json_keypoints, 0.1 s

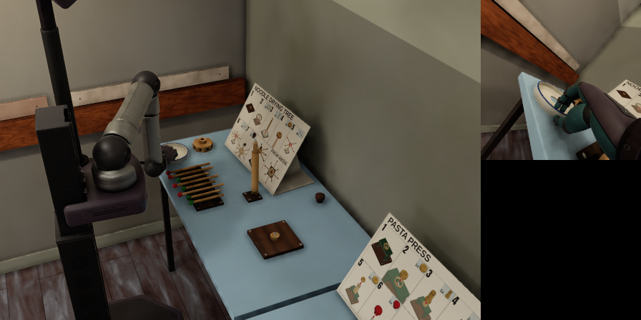R 301 473 780, 25 50 -83, 38 74 56, 11, tips 14 35 124, 23 61 125, 6 61 125, -10 40 66, -21 39 60. Base. Camera 14 -1545 2115, 24 80 -55, 96 -30 0
{"arm": {"points": [270.4, 413.3, 879.9, 295.0, 461.8, 771.9, 306.5, 484.6, 789.0], "thumb": [14.5, 35.0, 123.9], "index": [23.4, 60.8, 125.1], "middle": [6.3, 60.7, 125.3], "ring": [-9.6, 40.2, 66.0], "little": [-21.4, 39.1, 59.8]}, "base": [0.0, 0.0, 0.000]}

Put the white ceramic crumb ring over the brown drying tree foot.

{"arm": {"points": [270.6, 413.8, 879.0, 296.3, 464.4, 772.6, 305.5, 482.6, 786.3], "thumb": [15.4, 38.0, 123.9], "index": [23.4, 56.8, 125.1], "middle": [6.3, 55.7, 125.3], "ring": [-9.7, 40.4, 66.5], "little": [-21.3, 39.1, 59.9]}, "base": [0.1, 0.0, 0.000]}
